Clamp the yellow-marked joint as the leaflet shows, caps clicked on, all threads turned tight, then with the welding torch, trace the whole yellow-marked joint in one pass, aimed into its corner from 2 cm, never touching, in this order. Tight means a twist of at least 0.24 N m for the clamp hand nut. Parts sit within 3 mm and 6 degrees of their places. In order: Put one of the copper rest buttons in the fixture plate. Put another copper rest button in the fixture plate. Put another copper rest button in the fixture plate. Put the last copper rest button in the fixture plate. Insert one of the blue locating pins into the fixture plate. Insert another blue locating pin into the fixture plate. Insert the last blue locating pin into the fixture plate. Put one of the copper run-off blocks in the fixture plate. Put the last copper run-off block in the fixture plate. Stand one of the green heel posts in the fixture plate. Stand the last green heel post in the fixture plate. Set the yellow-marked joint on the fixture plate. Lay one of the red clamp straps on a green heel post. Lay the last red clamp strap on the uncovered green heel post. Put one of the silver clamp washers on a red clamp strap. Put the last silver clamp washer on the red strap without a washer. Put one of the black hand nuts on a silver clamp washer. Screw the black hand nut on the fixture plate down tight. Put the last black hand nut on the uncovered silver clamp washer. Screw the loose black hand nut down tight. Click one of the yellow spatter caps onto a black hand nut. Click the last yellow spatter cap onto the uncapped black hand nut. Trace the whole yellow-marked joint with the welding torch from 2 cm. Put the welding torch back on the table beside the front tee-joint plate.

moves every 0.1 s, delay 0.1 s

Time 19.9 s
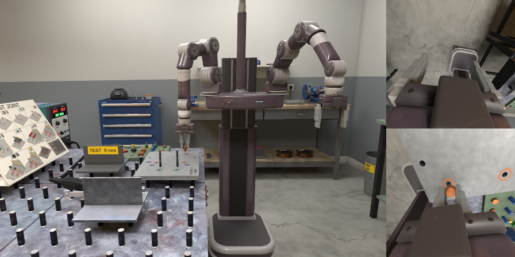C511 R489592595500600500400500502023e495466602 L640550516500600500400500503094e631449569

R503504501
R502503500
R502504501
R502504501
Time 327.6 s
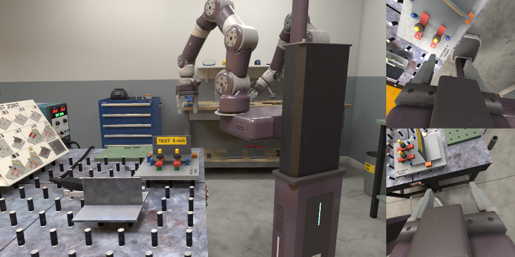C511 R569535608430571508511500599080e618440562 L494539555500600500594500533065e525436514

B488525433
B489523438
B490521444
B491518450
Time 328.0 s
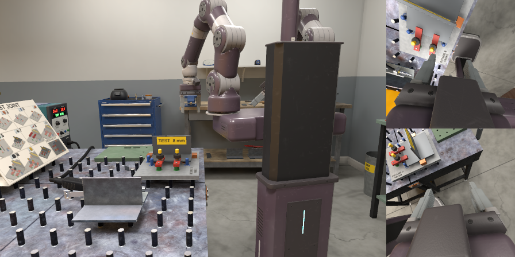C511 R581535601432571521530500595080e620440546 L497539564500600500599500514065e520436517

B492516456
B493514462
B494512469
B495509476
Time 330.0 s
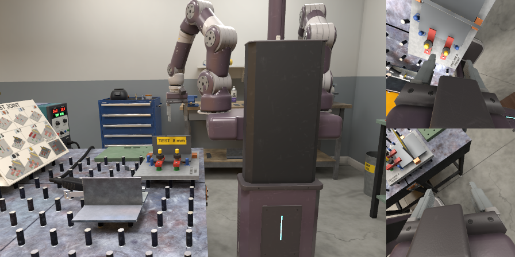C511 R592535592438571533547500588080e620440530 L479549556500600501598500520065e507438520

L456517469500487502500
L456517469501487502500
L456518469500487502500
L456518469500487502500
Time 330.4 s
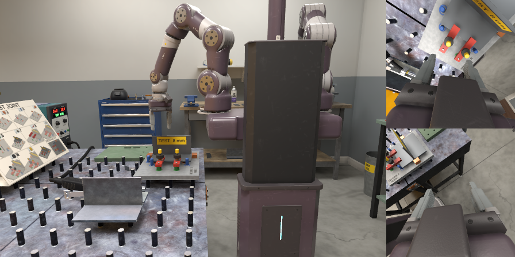C511 R592535592438571533547500588080e620440530 L460556543499600503593500537065e495442520

L456517469500487502500
L456517469500486502500
L456517469500486502500
L456518469501487502500
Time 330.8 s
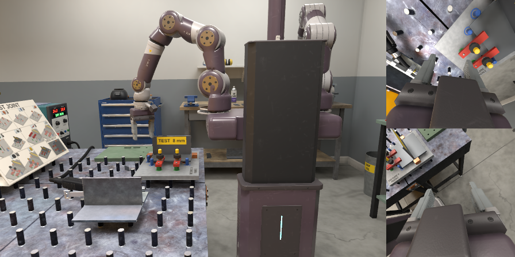C511 R592535592438571533547500588080e620440530 L442563531498600503584500554065e481449516

L456518469501487502500
L456517469500487502500
L456517469500487502500
L456517470501487502500
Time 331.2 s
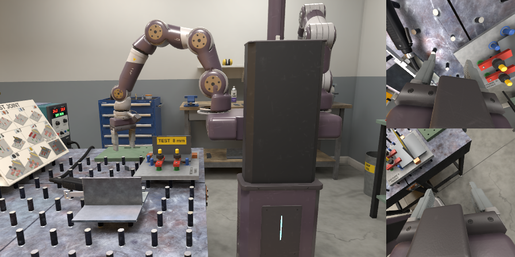C511 R591535592438571533547500588080e620440530 L424571518496600504573500569065e468459510

L456517470501487502500
L456517470501487502500
L456517470501487501500
L458517471501487501500
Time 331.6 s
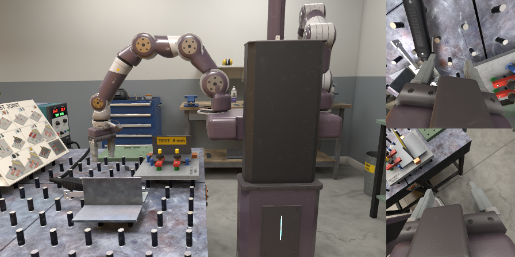C511 R591535592438571533547500588080e620440530 L405578506495600505559499581065e456471503

L461516473501488502500
L470512478500491502500
L479508485500493501500
L489503493
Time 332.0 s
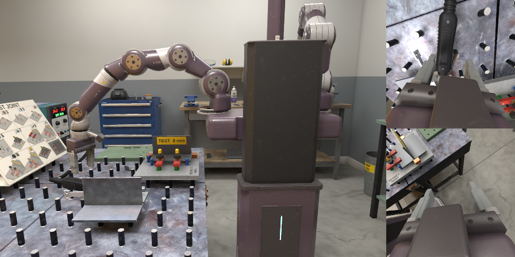C511 R591535592438571533547500588080e620440530 L390585495494600506545498589065e448485497

hold
L500499499
L501499500500500501500
hold
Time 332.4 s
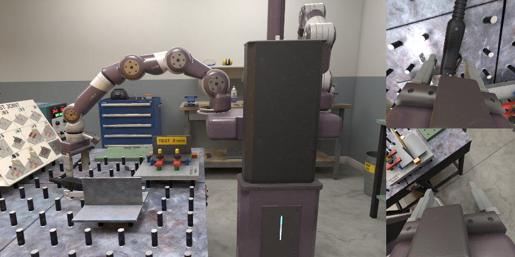C511 R591535592438571533547500588080e620440530 L387586494493600506542498591065e447488496

hold
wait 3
L502499500
hold
Le495491500
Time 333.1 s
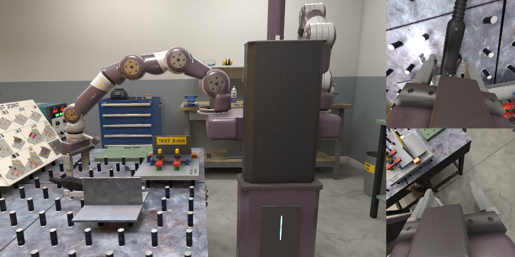C511 R591535592438571533547500588080e620440530 L387586494493600506542498591065e447488496

hold
hold
L496507503500500500497
L492516506
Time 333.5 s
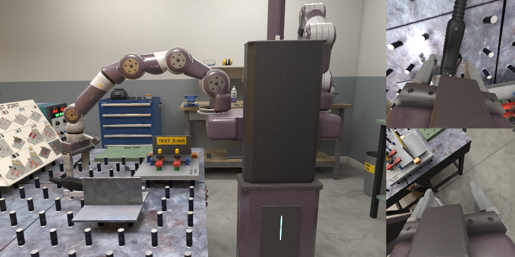C511 R591535592438571533547500588080e620440530 L387586494493600506542498591065e447488496

L489524507
L488528507
L492529505
L496528504
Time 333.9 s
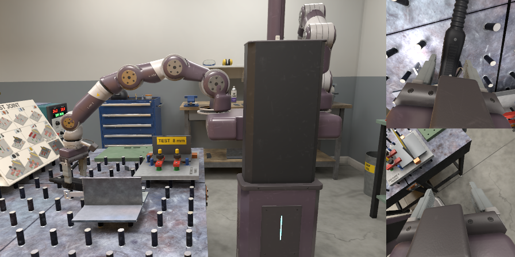C511 R591535592438571533547500588080e620440530 L383595496493600506542498591062e444499497

L497527502
L498526502
L499523501
L499519501
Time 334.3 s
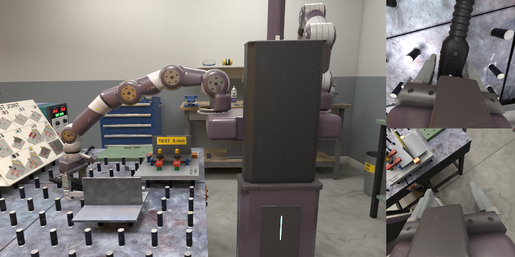C511 R592535592438571533547500588080e620440530 L381607497493600506542498591062e443512498

L499514500
L500510500
hold
L501501500
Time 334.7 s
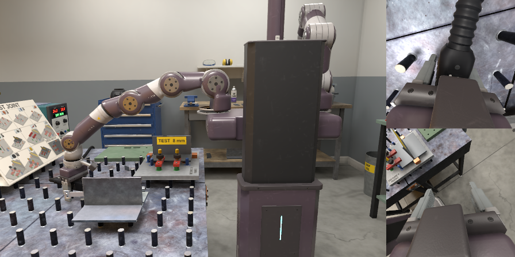C511 R591535592438571533547500588080e620440530 L380614498493600506542498591062e444521498

hold
L501499500500500501460
L501498500500500501460
L501498500500500500460
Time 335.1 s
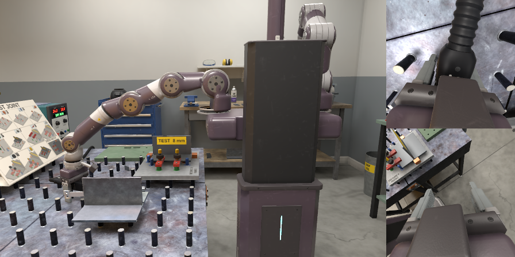C511 R591535592438571533547500588080e620440530 L380614498492600506542498591060e444521498

L501498500500500500490
L501498500500500500490
L501498500500500500490
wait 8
L501488499
L501479499
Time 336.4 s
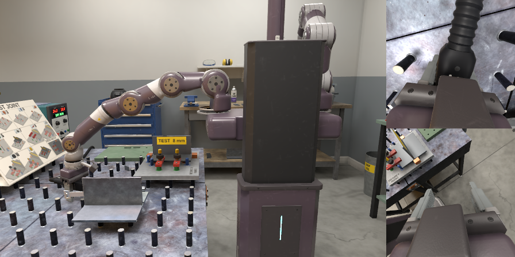C511 R591535592438571533547500588080e620440530 L380614498492600505542498591049e444520498

L501470499
L502466499
L502464499
L501465498
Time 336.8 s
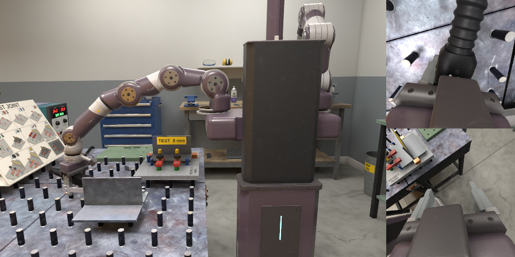C511 R591535592438571533547500588080e620440530 L380606498491599506544499590050e443510498

L501465498
L501465498
L504467502501498500500
L509470508502499501500
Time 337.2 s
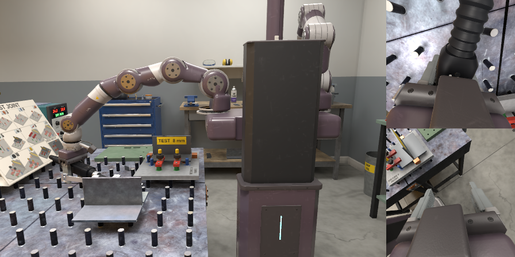C511 R591535592438571533547500588080e620440530 L380595499492600505545499589050e443499498

L517472519503501503500
L524472528504504504500
L529471535505506505500
L532467539505508505500
